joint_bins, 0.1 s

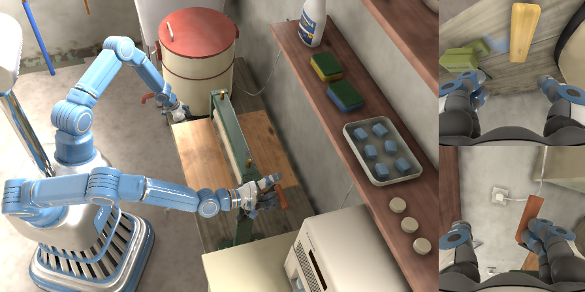R joints -17 62 -11 57 137 22 18, 804 43 990, 88 47 -9, 2 -21 -98, 79, tips 0 -72 116, 9 34 120, -11 25 117. L joints 79 50 20 99 -64 -2 -89, 335 576 579, 46 10 -88, -21 98 0, 73, tips 0 49 116, 15 -47 118, -16 -47 117. Torso joints 24. Camera 784 -669 2163, -13 58 -80, 97 26 3

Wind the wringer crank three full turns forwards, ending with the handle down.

130 136 129 117 123 127 130 140 128 128 128 128 128 128 128 128 128 128 128 128 128 128 128 128 164 128 128 128 128 128 128 128 128 128 128
